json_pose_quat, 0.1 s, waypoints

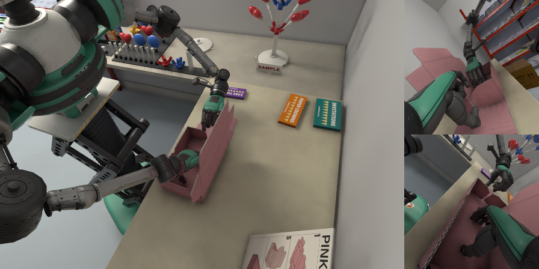R 394 -34 17, 5 0 -100, 5 100 0, 68, tips 15 7 124, 21 89 125, 4 90 125, -13 91 122, -27 91 108. L 401 131 56, 2 -63 -78, -13 77 -62, 34, tips 15 -14 109, 15 -81 111, 6 -44 74, -10 -40 66, -21 -39 60. Base. Camera 670 -374 773, -30 53 -79, 92 37 -11
{"right": {"position": [0.394, -0.034, 0.017], "rotation": [0.023, 0.024, 0.999, 0.000], "gripper": 0.068, "thumb": [0.015, 0.007, 0.124], "index": [0.021, 0.089, 0.125], "middle": [0.004, 0.090, 0.125], "ring": [-0.013, 0.091, 0.122], "little": [-0.027, 0.091, 0.108]}, "left": {"position": [0.401, 0.131, 0.056], "rotation": [0.013, 0.062, -0.941, 0.333], "gripper": 0.034, "thumb": [0.015, -0.014, 0.109], "index": [0.015, -0.081, 0.111], "middle": [0.006, -0.044, 0.074], "ring": [-0.010, -0.040, 0.066], "little": [-0.021, -0.039, 0.060]}, "base": [0.000, 0.000, 0.000]}

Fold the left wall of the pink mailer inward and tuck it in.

{"right": {"position": [0.393, -0.038, 0.005], "rotation": [0.021, 0.018, 1.000, 0.005], "gripper": 0.070, "thumb": [0.015, 0.005, 0.125], "index": [0.020, 0.089, 0.125], "little": [-0.028, 0.092, 0.108]}, "left": {"position": [0.407, 0.152, 0.056], "rotation": [0.011, 0.040, -0.956, 0.290], "gripper": 0.033, "thumb": [0.015, -0.014, 0.110], "index": [0.015, -0.081, 0.112]}, "base": [0.000, 0.000, 0.001]}
